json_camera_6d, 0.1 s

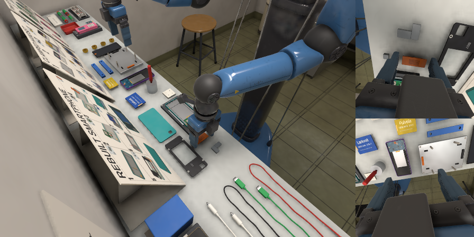R -222 -319 802, 2 63 78, -63 -60 50, 94. L 83 64 696, 3 62 78, -79 50 -37, 65. Base. Camera 605, -2 -63 -78
{"right": {"position": [-0.222, -0.319, 0.802], "rotation": [-0.779, 0.500, -0.378, -0.626, -0.599, 0.499], "gripper": 0.094}, "left": {"position": [0.083, 0.064, 0.696], "rotation": [0.618, 0.604, -0.504, -0.786, 0.495, -0.370], "gripper": 0.065}, "base": [0.000, 0.000, 0.000]}

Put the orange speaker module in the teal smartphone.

{"right": {"position": [-0.222, -0.319, 0.802], "rotation": [-0.779, 0.500, -0.378, -0.626, -0.599, 0.499], "gripper": 0.094}, "left": {"position": [0.083, 0.063, 0.696], "rotation": [0.621, 0.602, -0.502, -0.783, 0.498, -0.373], "gripper": 0.065}, "base": [0.000, 0.000, 0.000]}
